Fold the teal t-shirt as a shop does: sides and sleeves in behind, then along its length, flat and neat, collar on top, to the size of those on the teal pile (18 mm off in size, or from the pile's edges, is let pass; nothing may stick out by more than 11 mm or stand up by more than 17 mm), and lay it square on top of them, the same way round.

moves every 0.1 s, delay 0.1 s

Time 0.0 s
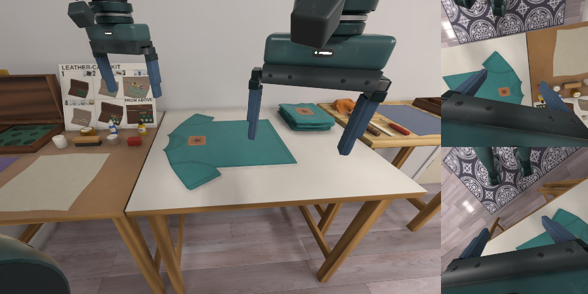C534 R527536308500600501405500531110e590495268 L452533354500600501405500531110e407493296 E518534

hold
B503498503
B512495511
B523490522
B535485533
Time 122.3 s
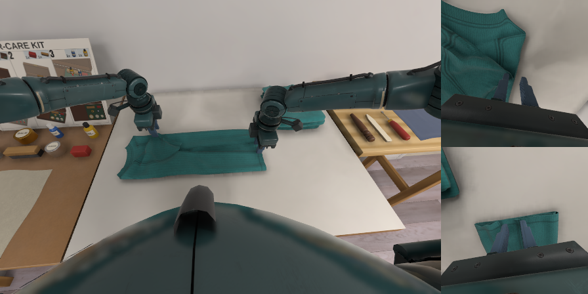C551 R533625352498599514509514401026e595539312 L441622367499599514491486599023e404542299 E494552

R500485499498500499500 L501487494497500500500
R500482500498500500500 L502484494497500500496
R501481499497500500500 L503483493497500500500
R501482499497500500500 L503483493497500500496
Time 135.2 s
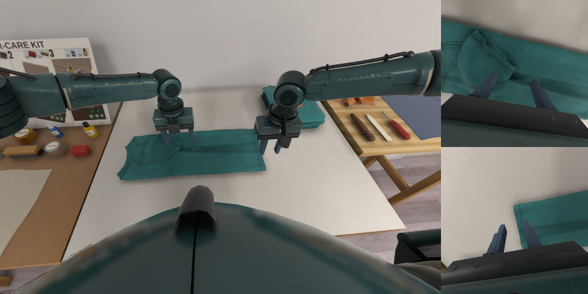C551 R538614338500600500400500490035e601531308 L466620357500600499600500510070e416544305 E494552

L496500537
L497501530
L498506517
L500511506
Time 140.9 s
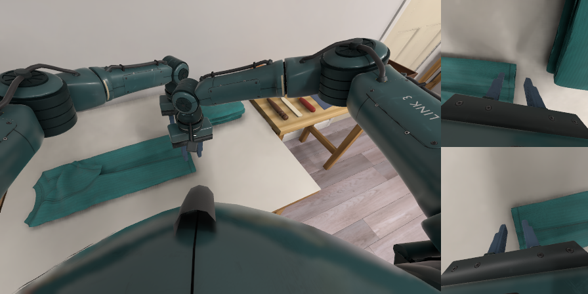C551 R478619336492600497408491461032e552541322 L465620368492600497596509525038e430546308 E494552

R499509498498500505500 L499507498499492505496
R499508498498500504500 L498506498499492504500
R499508498498500503500 L499505498499494504500
R500507499 L499505499499497502500
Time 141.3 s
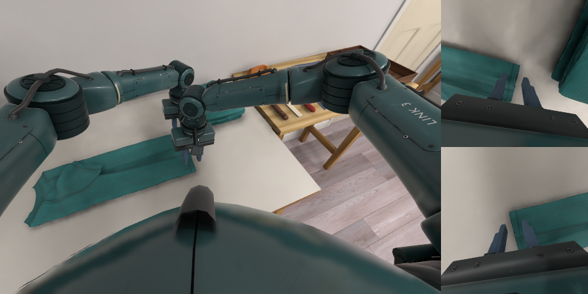C551 R477623335485599493409483462032e556546321 L464623367484599494591517538032e435549309 E494552

R500507500500500501500 L500506499
R500509500 L500508500
R500511500 L500509500
R500511500 L501509500
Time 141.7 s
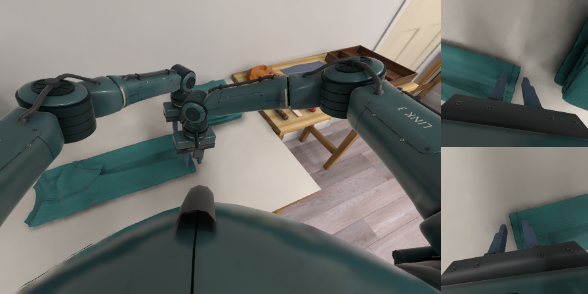C551 R478627335484598493409483462032e555548321 L464626367484598493591517538032e437551309 E494552

R500510500 L500509500
R500509500 L500508500
R500507500 L500506500
R500504500 L500504500
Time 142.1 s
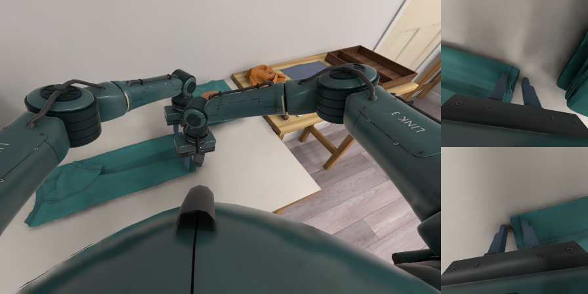C551 R478631335484598493409483462032e555550321 L464629367484599493591517538032e438553309 E494552

hold
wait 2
R499502500499500501496 L499503500500500501497
R498502500499500501493 L499502500499500502493
R497501499499500502500 L497502499
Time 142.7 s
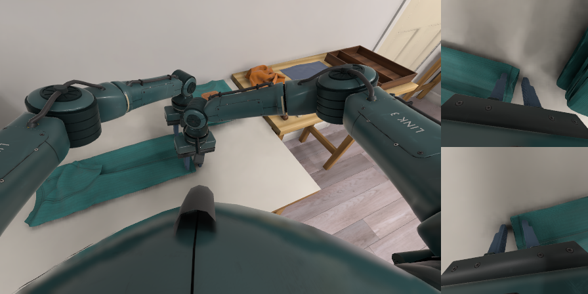C551 R478631335484598493409482462026e555551321 L464629367484598494591517538026e438553309 E494552

R496501498499500503496e502499500 L496502499499500503497
R497501498498500503500 L496502498499500503500
R497501499498499503496 L496501498498500503496
R497501499498500504500 L496501498498499504500
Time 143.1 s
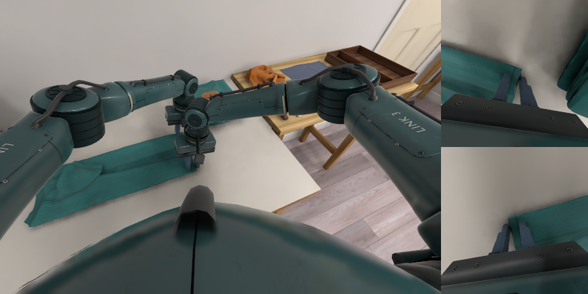C551 R477631335481598491410479462018e555551321 L464629366481598492590521538018e439553308 E494552

R497501499499500504496 L497501499498499504496
R497501499499500503500 L497501499499500503500
R497500499499500501496 L497501499499500501496
R497500499 L497501499
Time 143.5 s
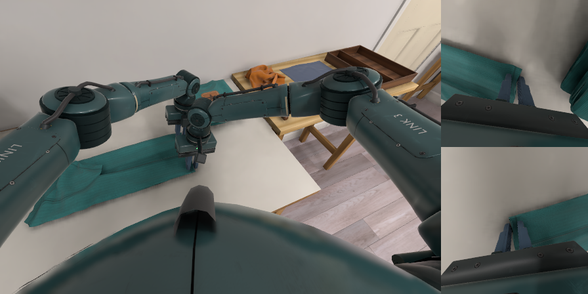C551 R476631334476597490411474462011e557552321 L462629366476597490589526538011e442553308 E494552

R498500499500500500497 L498500499500500500497
R498500499 L498500499
R498500499500500500497 L498501500500500500497
R498500500 L498501500
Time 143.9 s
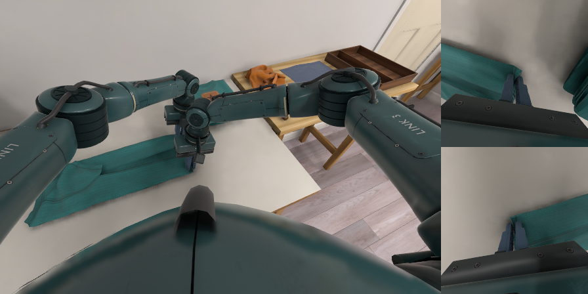C551 R475630334476597490411474462005e556552321 L462629366476597490589526538005e441553309 E494552

R499501500 L498501499
hold
R499501500 L498501500
R499501500500500500490 L498501500500500500490
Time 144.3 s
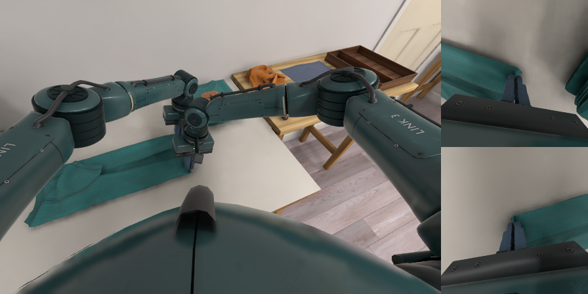C551 R474630334476597490411474463004e556552321 L461629365476597490589526538004e439553309 E494552

L499501500
R500502500
hold
hold
R499494499501500499500 L498494499500500499500
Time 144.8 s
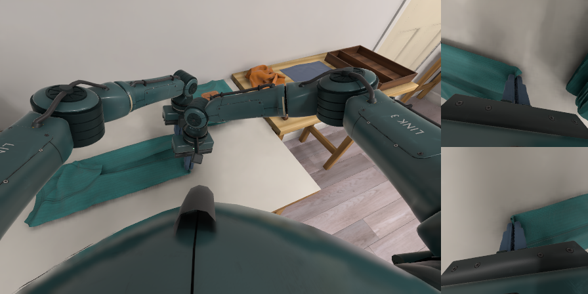C551 R474630333476597490411474463003e556552321 L461629365476597490589526538004e439553309 E494552

R498487499501500498500 L496487498501500498500e483486501
R496483498501500497500 L494482498501500497500e480482501
R496482498501500497500 L495481498501500497500
R495481498501499497500 L496481498501500497500
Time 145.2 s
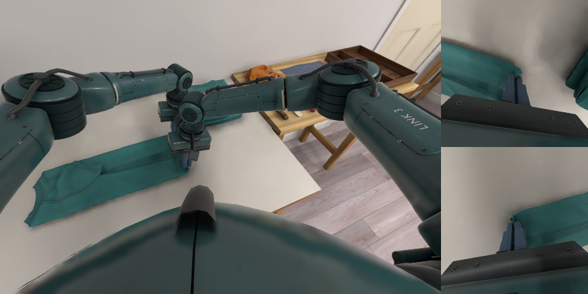C551 R473624333479597491410478462003e554548321 L459623364479597491590523538004e433548309 E494552

R495480497501499497500 L495480498501500497500
R494479497501500497500 L494479497501500497500
R494479497501500497500e492481500 L494479497501500497500
R494478497502500496500e489481500 L494478497501500497500
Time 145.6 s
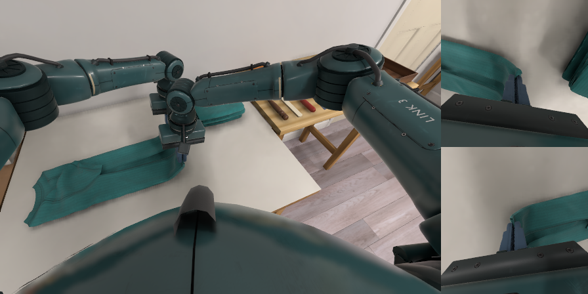C551 R470614331484599493409483461003e550541321 L456613363484599493591517539004e423541307 E494552

R494477497502500496500 L493477496501500496500
R494476496501499496500 L493476496501499496500
R494475496501499497500 L493475496502499497500
R494475496501499497500 L493475495502499497500
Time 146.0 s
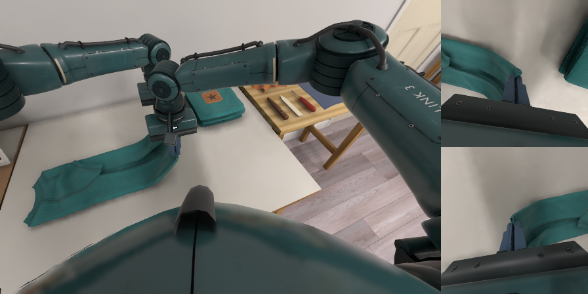C551 R467603330490599495409489460003e546534321 L453602361489599496591511540004e415535304 E494552

R494475496502499496500 L493474495501499496500e483486492
R494474496502498495500 L493474495501499495500e484486492
R495473495502498495500 L493473495502498496500e484487491
R497472496502498496500 L494473495502497496500e484486489
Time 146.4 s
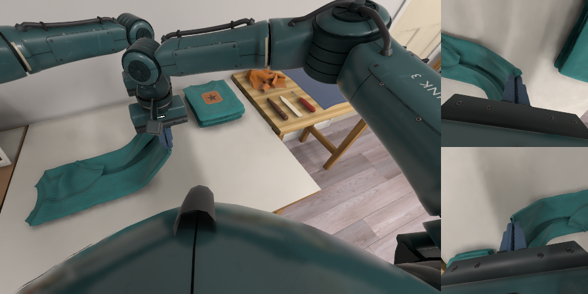C551 R465592328496600498409496458003e541527319 L450591359496600498591505542004e407529300 E494552

R498472496502497496500 L495471495502497495500
R499472496503496495500 L495471495502497495500
R499471496503496494500 L495471495502497495500
R500471497503496494500e489480492 L496471494503496494500
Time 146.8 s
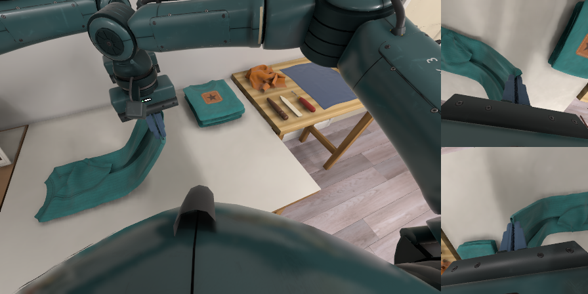C551 R464581326502600501411502454003e538521318 L448580357502600501589498545004e402525297 E494552

R502471497503496494500e491479491 L498471494503495494500
R503470497504495494500 L498470494503495494500
R504470497504495493500 L498470494503495494500
R505471497504494493500 L499470494504494493500
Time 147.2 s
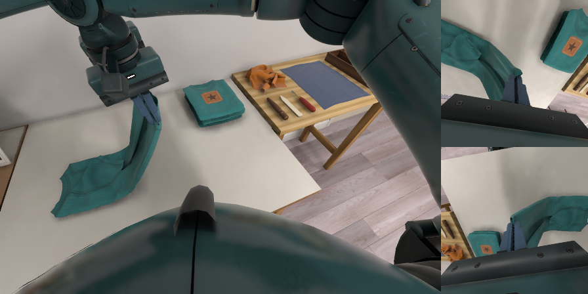C551 R465566324512599508416514448003e533511313 L447565354512599507584486552004e395520291 E494552

R505471498504494493500 L500471494504494493500e489491488
R506471498504493494500 L500471494504493494500e490489487
R507471499504493494500 L500471494504493494500e490490487
R508471499505493493500e498479488 L501471494505493493500
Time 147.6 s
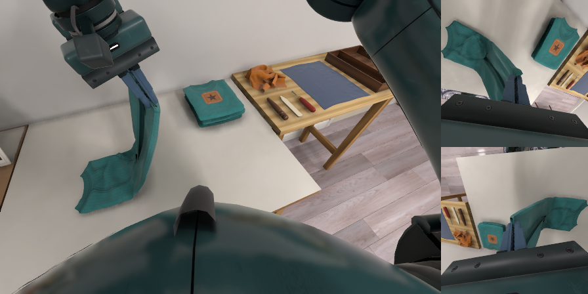C551 R468553324520597515423525441003e532504309 L447552351520597515577475559004e391516285 E494552

R508472499505493493500e498474483 L501471494505493493500
R508473499505492494500e500475483 L501472493505492494500
R508472500505492494500e501477484 L502472494505492494500
R509473500505492494500e502476482 L503473494505492495500
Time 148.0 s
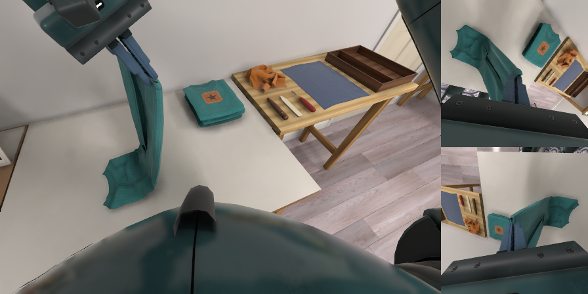C551 R471541323527593525433537436003e532493302 L448540348527593526567463564004e387514280 E494552

R509474500506493494500e503476480 L502473494505492495500
R509474501506493495500e504478481 L502474494506493495500
R508475501505492495500e505482483 L502474494506493495500
R508476501505492495500e505483483 L503475495506492495500
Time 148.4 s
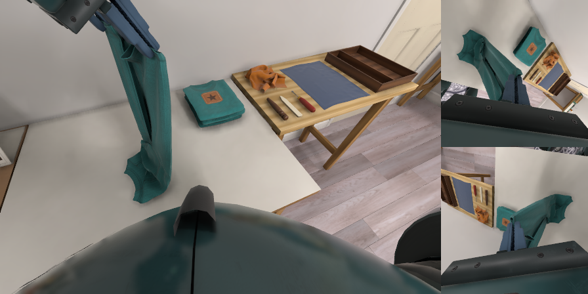C551 R475529323530588536444547432003e533483294 L448528345530588536556453568004e385510275 E494552

R508476501506493495500e506482482 L503476495506492495500
R508477502506493496500e507485485 L502477494505493496500
R507478502506493496500e508489489 L502478495505493496500
R507479502505493496500e508491491 L503479496506493496500
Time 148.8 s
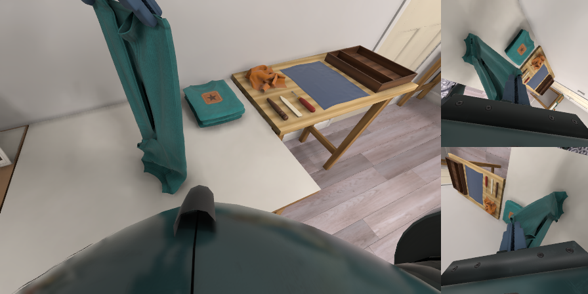C551 R478519324531582547455557431003e536477288 L450518343531583547545444569004e384508272 E494552

R507479501505493497500e509492491 L503479495506493497500
R507481501505494497500e509493492 L503480495505494497500
R506482502505494497500 L503482495504494497500
R505483502505494497500 L503483496505494498500
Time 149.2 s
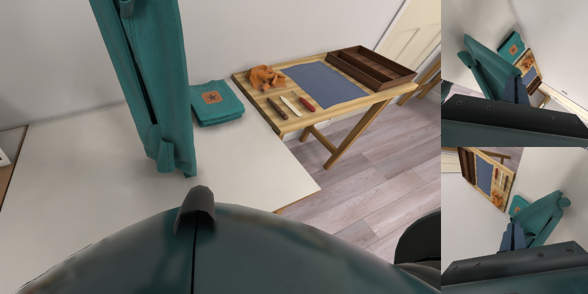C551 R481511325530577556464564431003e540474284 L451509341530577556536436569004e384505269 E494552

R505485502504495498500 L502485497504495498500
R503491501503497499500 L501490498
L500497499501499500500
hold
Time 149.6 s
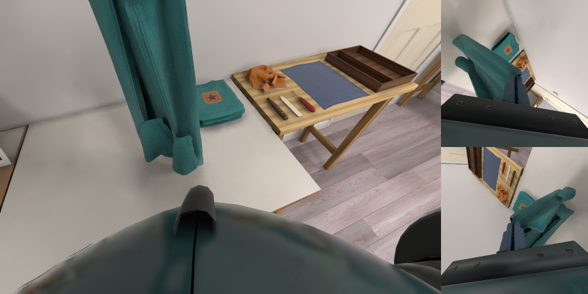C551 R483506325528574561469567433003e542472283 L451505340528575560531433568004e384503269 E494552

hold
hold
hold
hold
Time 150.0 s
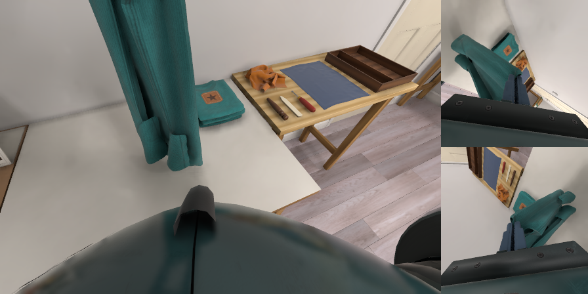C551 R483506325528574561469567433003e542472283 L451505339528574561532433567004e384503268 E494552

hold
hold
hold
hold
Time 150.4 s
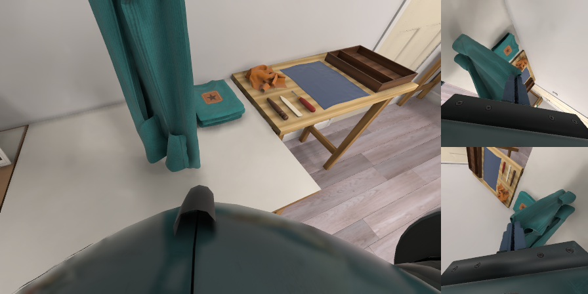C551 R483506325528574561469567433003e542472283 L451505339528574561532433567004e384503268 E494552

hold
hold
hold
hold
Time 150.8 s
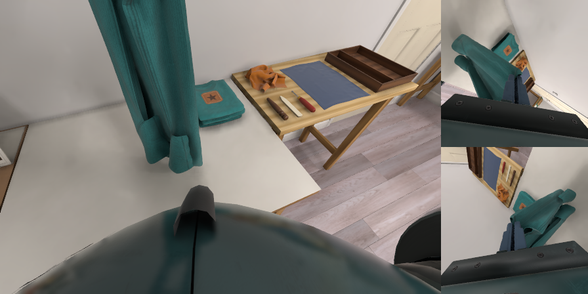C551 R483507325528574561469567433003e542472283 L451505339528574561532433567004e384503268 E494552

hold
hold
hold
hold
